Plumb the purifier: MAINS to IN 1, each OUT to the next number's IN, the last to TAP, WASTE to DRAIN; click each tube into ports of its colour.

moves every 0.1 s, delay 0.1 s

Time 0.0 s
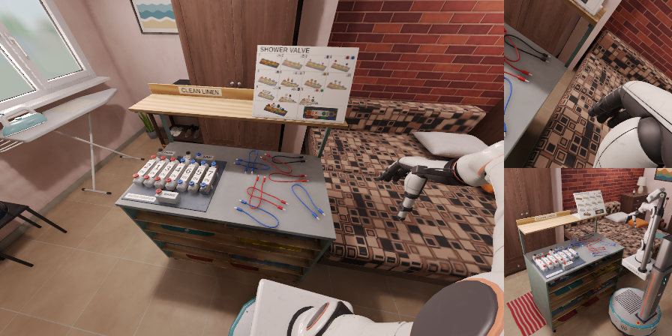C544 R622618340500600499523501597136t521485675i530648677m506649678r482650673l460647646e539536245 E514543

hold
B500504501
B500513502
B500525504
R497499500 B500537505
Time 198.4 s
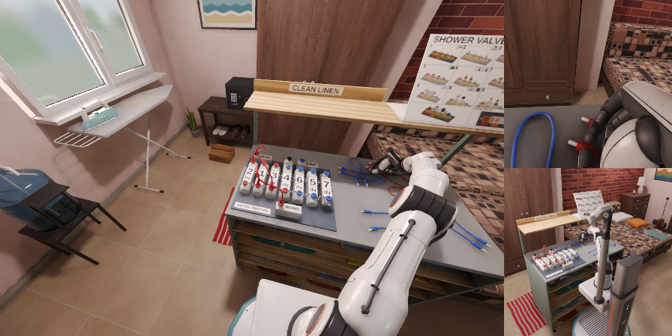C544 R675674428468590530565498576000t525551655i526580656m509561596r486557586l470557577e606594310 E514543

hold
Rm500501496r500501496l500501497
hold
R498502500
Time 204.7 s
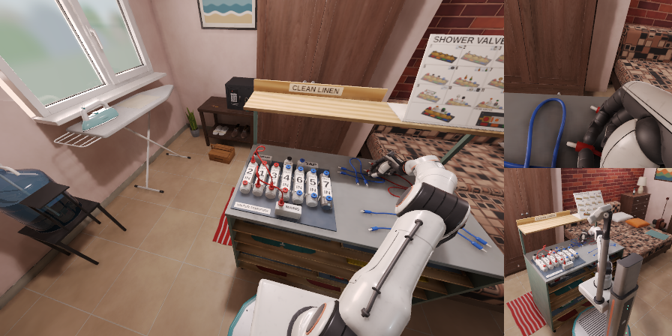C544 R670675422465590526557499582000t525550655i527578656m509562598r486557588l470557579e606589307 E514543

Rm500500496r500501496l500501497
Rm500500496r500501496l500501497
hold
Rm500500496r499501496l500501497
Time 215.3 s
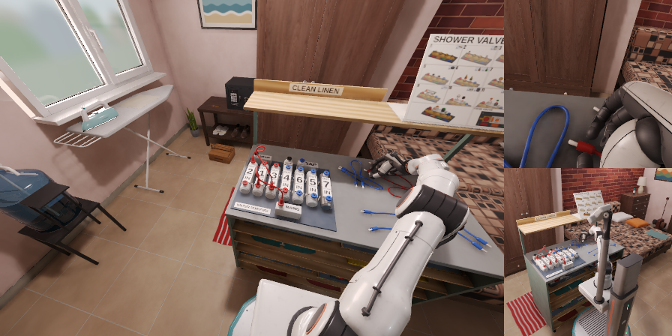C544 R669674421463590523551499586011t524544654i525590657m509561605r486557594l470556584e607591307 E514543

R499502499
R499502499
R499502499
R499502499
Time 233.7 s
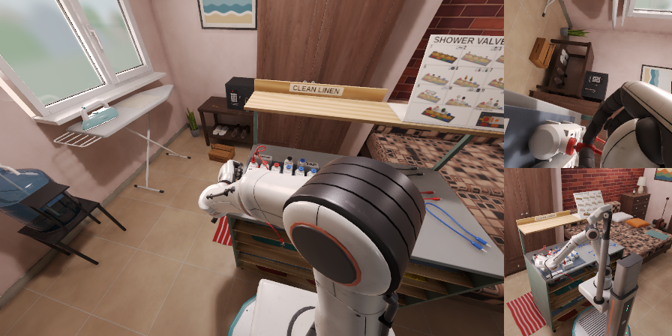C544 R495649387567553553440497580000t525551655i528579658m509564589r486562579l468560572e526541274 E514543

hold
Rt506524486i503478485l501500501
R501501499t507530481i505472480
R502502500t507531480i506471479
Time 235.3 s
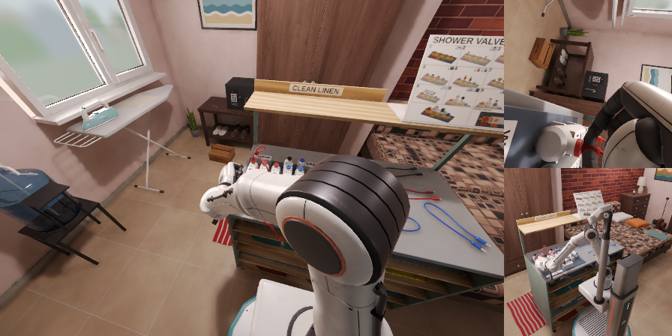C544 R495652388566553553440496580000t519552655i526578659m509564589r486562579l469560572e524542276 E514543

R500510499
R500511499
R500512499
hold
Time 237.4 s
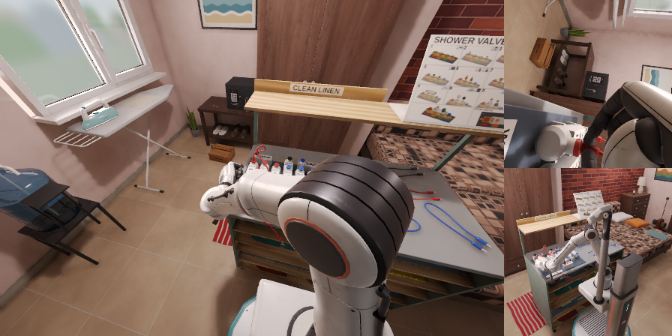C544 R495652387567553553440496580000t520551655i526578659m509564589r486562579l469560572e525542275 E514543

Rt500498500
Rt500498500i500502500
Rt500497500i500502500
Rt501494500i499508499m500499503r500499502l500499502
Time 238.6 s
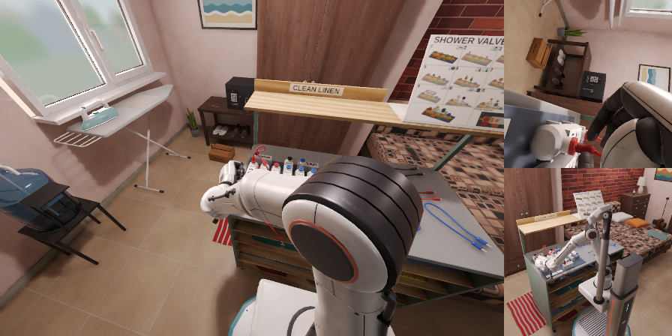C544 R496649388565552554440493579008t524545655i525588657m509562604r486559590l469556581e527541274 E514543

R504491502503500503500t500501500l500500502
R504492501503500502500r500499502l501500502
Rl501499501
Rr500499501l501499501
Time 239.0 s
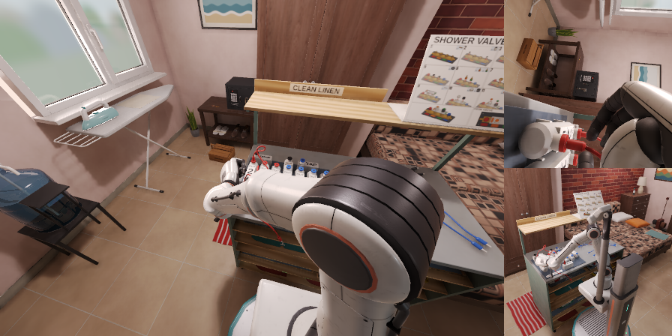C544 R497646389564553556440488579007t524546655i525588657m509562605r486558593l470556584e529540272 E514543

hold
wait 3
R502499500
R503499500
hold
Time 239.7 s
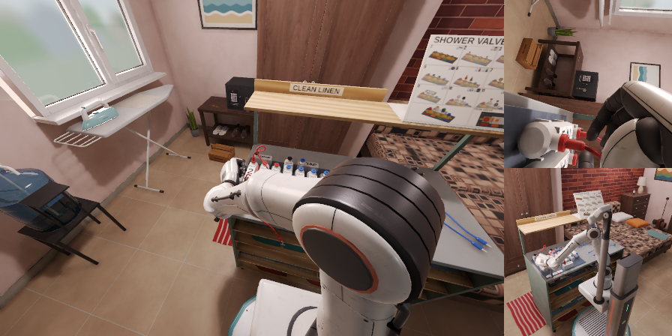C544 R497646389564552556440488579007t524546655i525588657m509562605r486557594l470555584e529540272 E514543

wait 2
R501500499
R502501498
hold
R501500499
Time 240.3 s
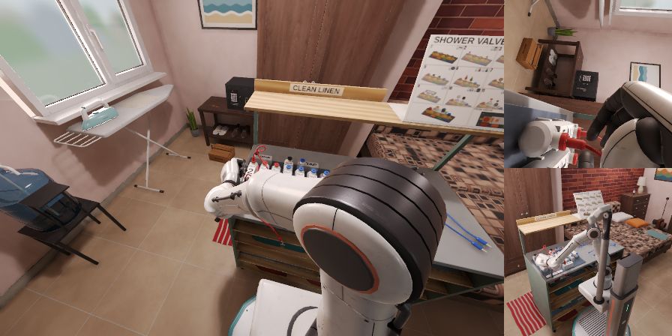C544 R498647389564552556440488579007t524546655i525588657m509562605r486557594l470555584e529540272 E514543

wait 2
Rt500503500i500496500
Rt501505500i501494500
hold
Rt500504499i501494499
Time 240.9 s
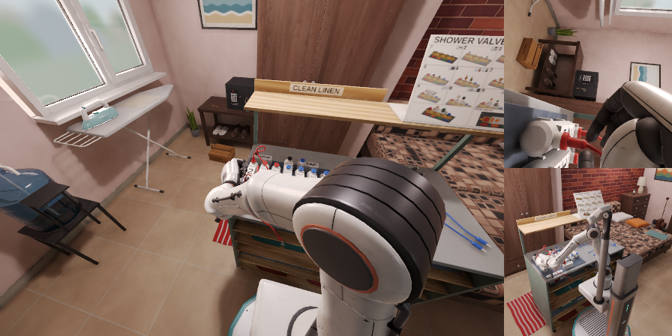C544 R498647388564552556440488579003t524549655i525585657m509562605r486557594l470555584e529540272 E514543

Rt500503500i501494500
Rt500503500
Rt500499499i500499499
Rt500503498i500496497m500500499r500500499l500500499
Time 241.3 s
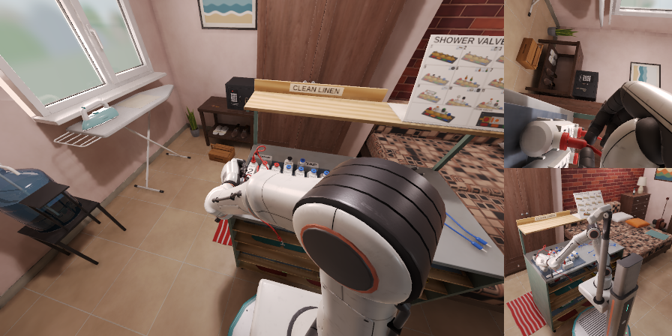C544 R498647389564552556440488579000t524552655i526579658m509562605r486557594l470555584e529540272 E514543

Rt501506497i501493496m500500495r500500496l501500496
Rt501508497i502492496
Rm500500495r500500496l501501496
Ri501493497m500500496r500500496l501501496
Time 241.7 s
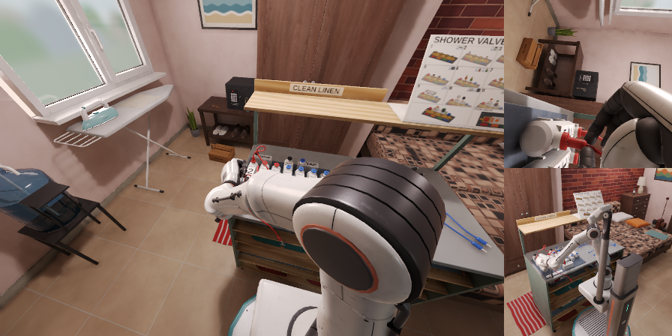C544 R498647389564552556440488579000t525553654i527578656m509562600r486557590l470555581e529540272 E514543

Rm500500496r500500496
Rm500500496r500501496l500501497
Rm500500496r500501496l500501497
Rt501509496i502490495m500500496r499501496l500501497
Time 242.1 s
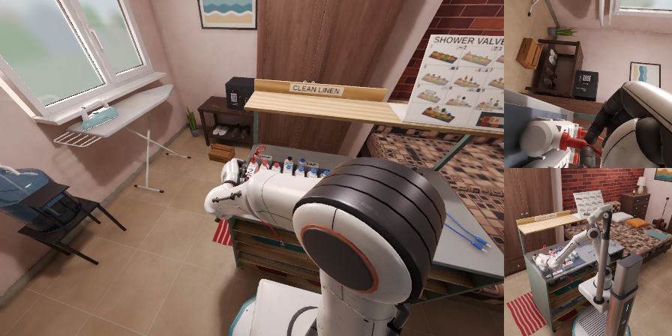C544 R498647389564552556440488579000t524553654i526578657m509562596r486557586l470557577e529540272 E514543

R501501499t503518490i504482489m500501498r499502498l500501498
R502502498t504528483i506473481m500501499r499502499
R502505498t505530482i507472480m500501498r500502498l500501499
R501507499
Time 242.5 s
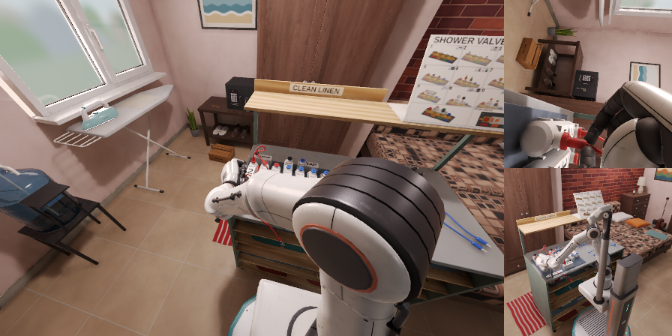C544 R498647388564552556440488579000t524554653i526577656m509563592r486559582l469558574e528540273 E514543

R501510499m500501498r500502498l500501499
R501511499
R501512498
R502513498m500500499r500500499l500500499
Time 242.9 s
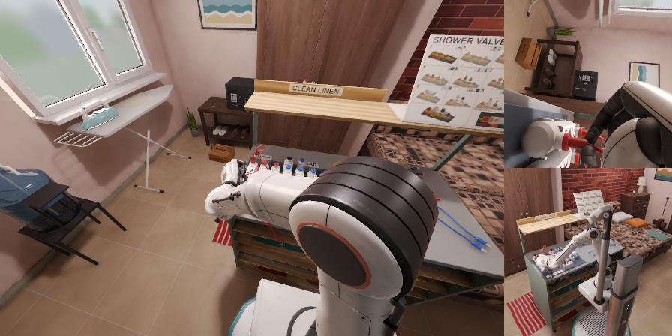C544 R497648389563553557440487579000t523555653i526577656m509564590r486561580l469559573e528541274 E514543

hold
hold
R502507498
R502503498
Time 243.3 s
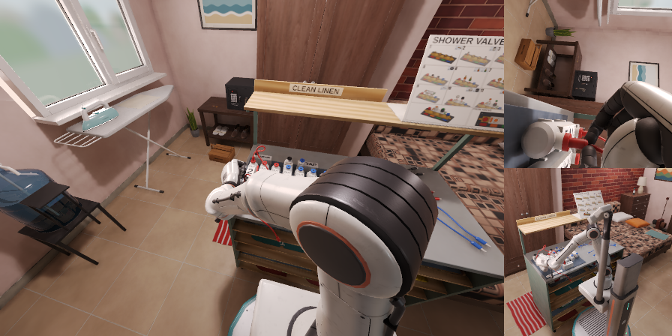C544 R497648389563553556440487579000t523555653i526577656m510564589r486561579l468559572e528540273 E514543

R501499498
R501496497
R501496497
R501496498
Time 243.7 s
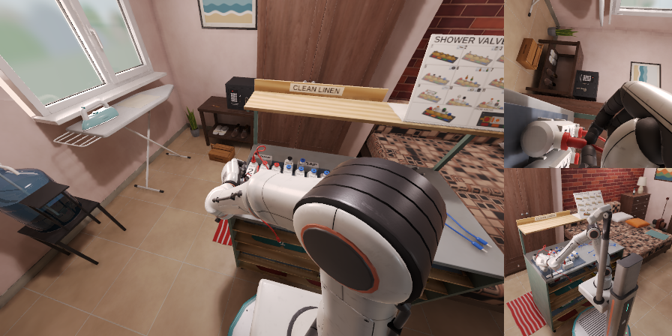C544 R498647388564553556440488579000t523556653i526577656m510564589r486561579l468559572e529540272 E514543

Ri507472481
hold
R501499499t505528482i506473481
Rt504528482i506473482
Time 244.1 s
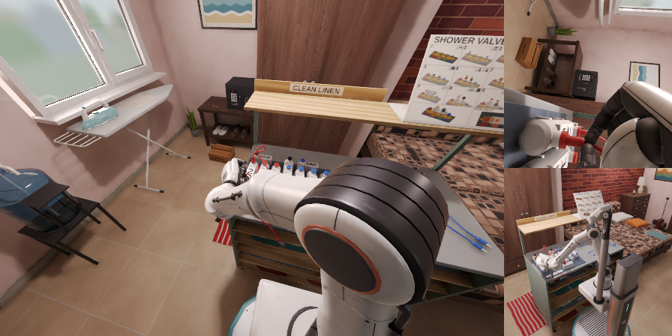C544 R498646389564552556440488579000t526557653i527574655m510564589r486561579l468559572e529540272 E514543

hold
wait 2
Rt503523486i505479486m500499502r500500501l501499502
Rt500505495i501497495m500497506r500496504l501499504
Rt499488501i498514501m499498513r500495509l502496508
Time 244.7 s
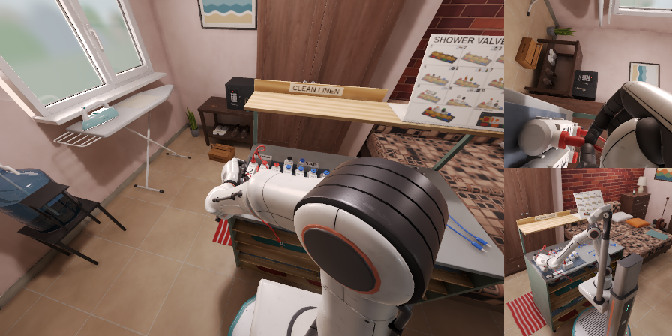C544 R498646389564552556440488579000t526557654i527574655m510564589r486561580l469559572e529540272 E514543

Rt498483503i497519501m499499508r500498508l501498506
Rt499482504i498518502m500500504r500500506
Rt499490501i499508501m500500503r500500503l500500502
Rt500495499i500501500m500500506r500500503l500500502
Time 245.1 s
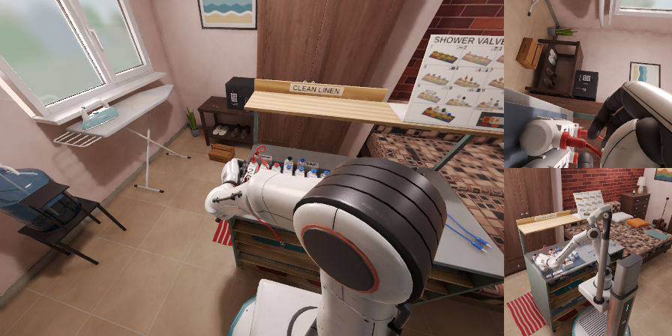C544 R498647389564552556440488579014t524542656i524593656m509561600r486557589l470556580e529540272 E514543

Rt500498498i500498500r500500503l500500502
R498497497r500500503l500500503
R494494493t500500499
R490490489l501500502
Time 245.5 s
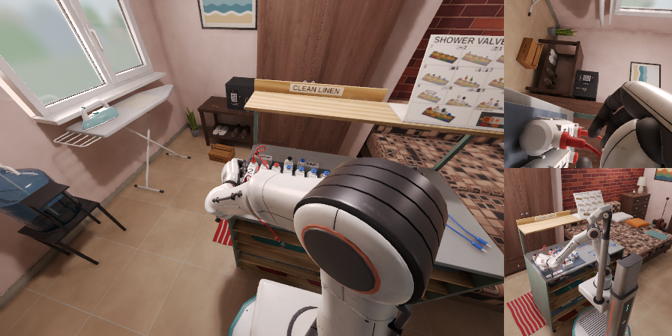C544 R497646388564552556440488579019t524537654i524594657m509561605r486557593l469556583e529540271 E514543

R487487486t500501500
R485486485t500502501
R484486485
R484486485
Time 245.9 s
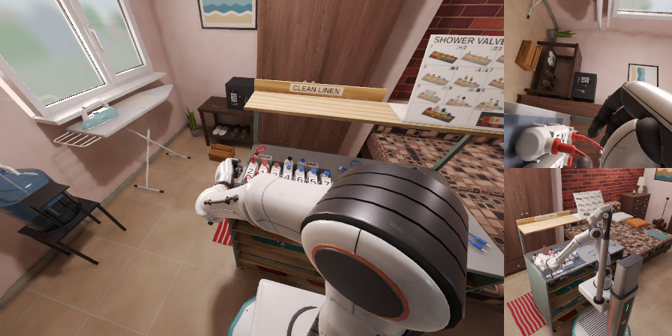C544 R492642383564552557440488579017t524539654i524594657m509561605r486557594l470556584e530539268 E514543

R485486485t500501500
R485486485
R485486486
R489490490
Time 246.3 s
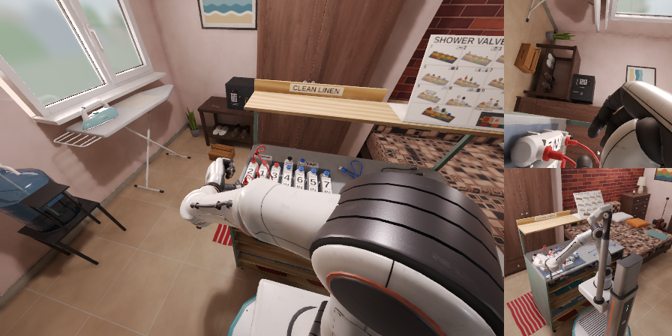C544 R484635376564552557440488579016t525540655i524594657m509561605r486557594l470556584e531538264 E514543

hold
R501499499
hold
hold
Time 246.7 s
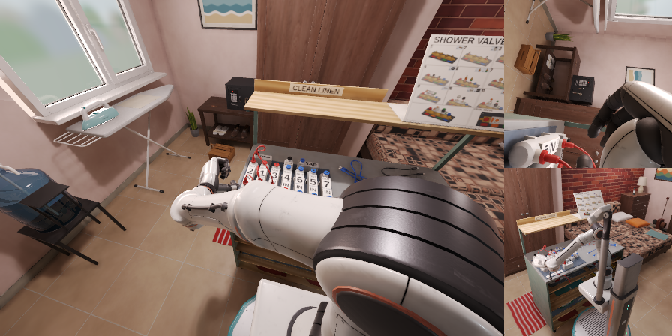C544 R482633374564552556440488579016t525540655i524594657m509561605r486557594l470556584e531538264 E514543

B500505500
B500516500
R499500500 B501531500
B501545500
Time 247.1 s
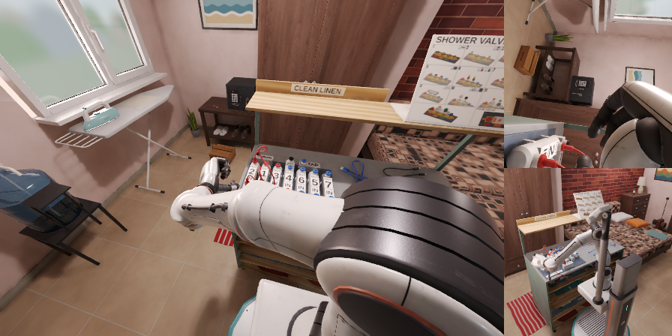C544 R481633374564552557440488579016t525540655i524594657m509561605r486557594l470556584e530538264 E513543

B502554500
B502558500
B501559500
B501556500
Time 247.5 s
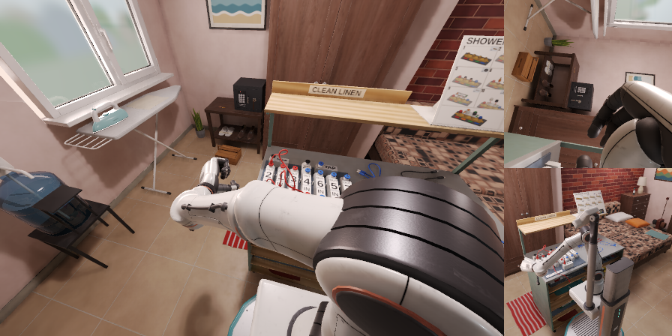C544 R482633374564552556440488579016t525540655i524594657m509561605r486557594l470556584e531538263 E514543

B501549500
B501537500
B501524500
B500510500
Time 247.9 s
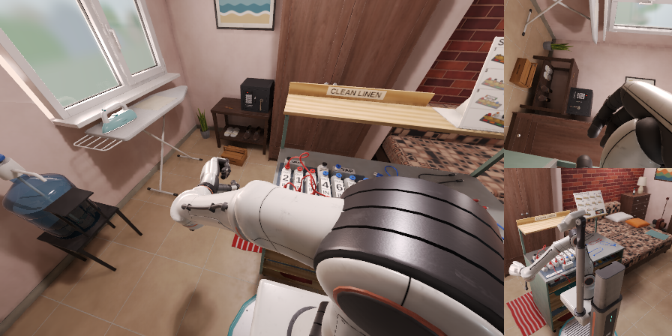C544 R482633374564552556440488579016t525540655i524594657m509561605r486557594l470556584e532538263 E514543

hold
hold
hold
hold
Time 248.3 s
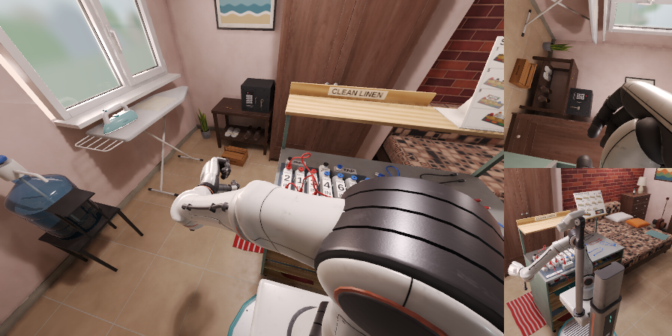C544 R482633374564552556440488579016t525540655i524594657m509561605r486557594l470556584e531538264 E514543

hold
hold
hold
R507494492499504502500
R513488485498509503500
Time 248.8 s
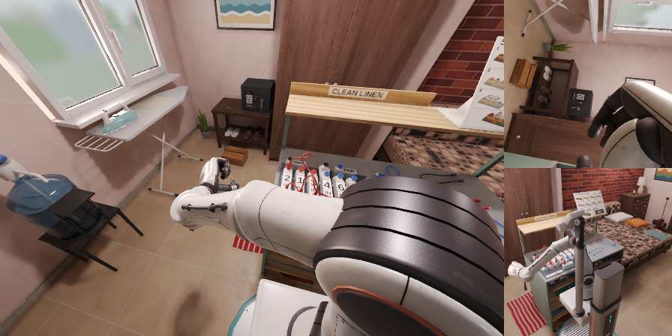C544 R482633374564552556440488579016t525540655i524594657m509561605r486557594l470556584e531538264 E514543

R519483478498513505500
R522481474498518507500
R525479471497522508500
R527479472496524508500
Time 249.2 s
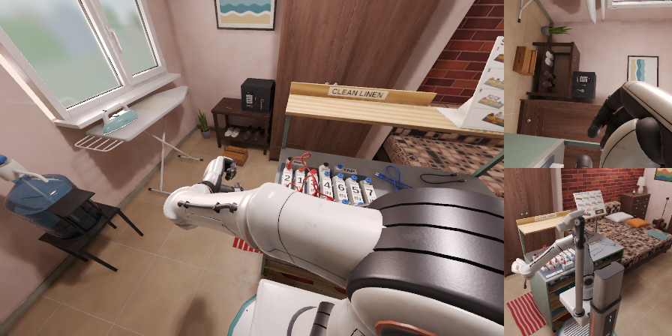C544 R491626364569560540460486591016t525540655i524594657m509561605r486557594l470556584e538536258 E514543

R528481473497526508500
R529483475497527508500
R529486477497527507500
R530488479498527507500
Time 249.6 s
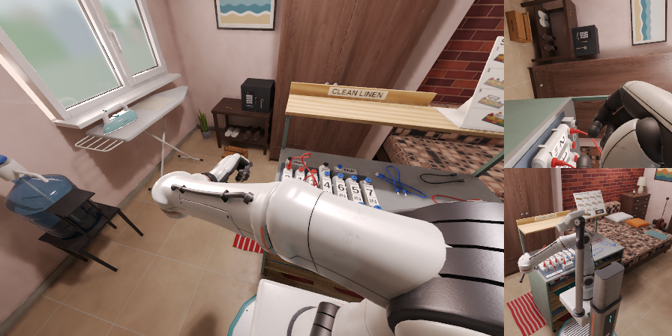C544 R503619351570571511498486599016t525540655i524594657m509561605r486557594l470556584e542536256 E514543

R530491480498528507500
R530493481498528507500
R530494483499528507500
R532494484500529506500
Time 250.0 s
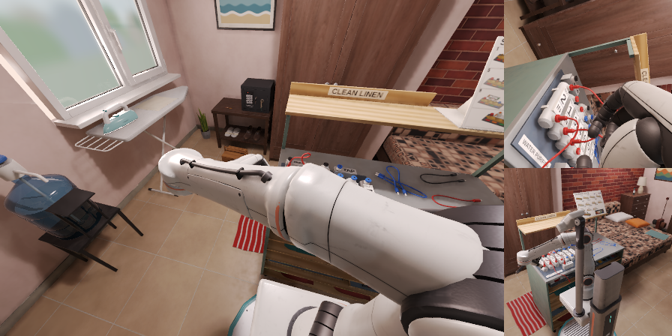C544 R513617342561578487533490594016t525540655i524594657m509561605r486557594l470556584e543536255 E514543

R531495485499528506500
R531496486499528506500
R531497486500529505500
R531497486500529505500
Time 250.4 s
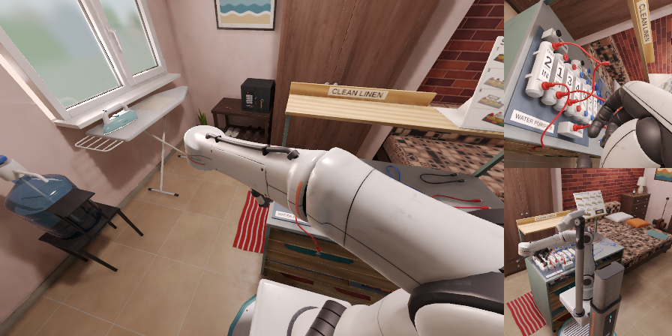C544 R526615333539584463573497568016t525540655i524594657m509561605r486557594l470556584e545536254 E514543

R530498487500528505500
R531498487500528504500
R531499487500529504500
R530499488500529504500
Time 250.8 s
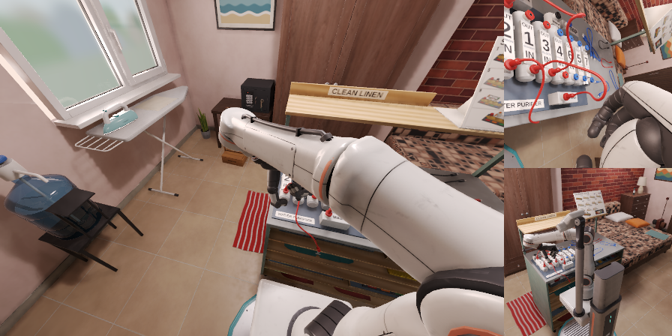C544 R537614327513587452595504532016t525540655i524594657m509561605r486557594l470556584e547535252 E514543

R530499488500529504500
R530500488499529504500
R530501488499528504500
R530501489499528503500
